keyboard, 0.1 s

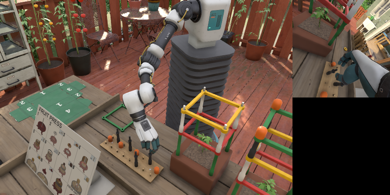R 20 733 637, 1 100 0, 57 0 -82, 30, tips 15 24 124, 24 69 125, 6 69 125, -10 41 66, -22 39 60. Base. Camera 869, 0 59 81, 100 0 0

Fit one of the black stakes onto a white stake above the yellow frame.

> f16 w1
